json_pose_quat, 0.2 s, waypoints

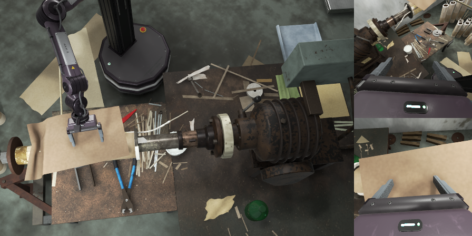R 469 -763 604, 40 -35 -85, -66 -75 0, 109. L 411 45 752, 24 -71 -66, -97 -12 -23, 110. Camera 964 -882 2060, -17 29 -94, 78 62 5
{"right": {"position": [0.469, -0.763, 0.604], "rotation": [0.096, 0.901, -0.337, 0.257], "gripper": 0.109}, "left": {"position": [0.411, 0.045, 0.752], "rotation": [0.185, 0.648, -0.639, 0.371], "gripper": 0.110}}

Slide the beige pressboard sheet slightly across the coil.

{"right": {"position": [0.469, -0.763, 0.599]}, "left": {"position": [0.412, 0.044, 0.752], "rotation": [0.185, 0.648, -0.638, 0.371]}}
